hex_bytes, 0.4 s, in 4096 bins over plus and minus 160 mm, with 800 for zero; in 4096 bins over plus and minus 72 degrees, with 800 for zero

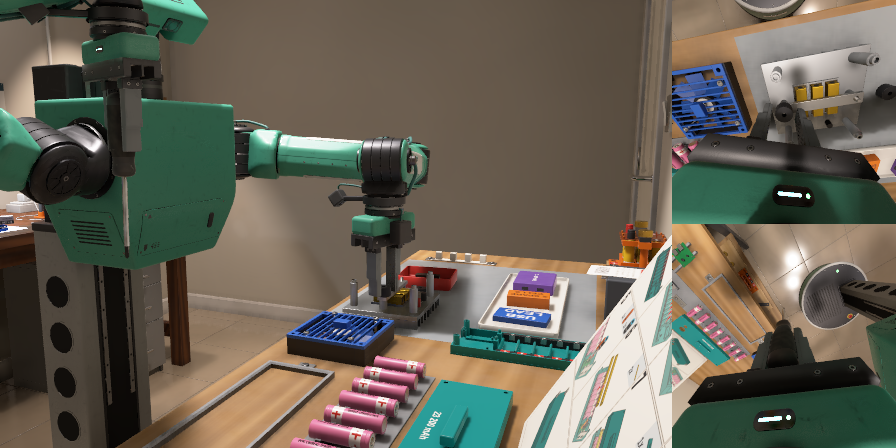R -259 5 710, -1 100 0, -71 -1 70, 29. L 77 248 929, 0 100 0, 69 0 72, 35. Base. Camera 309, 0 15 99, 100 1 0

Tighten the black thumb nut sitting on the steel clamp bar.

800800800800800800FFF8047FE80180380224FAF3800800800
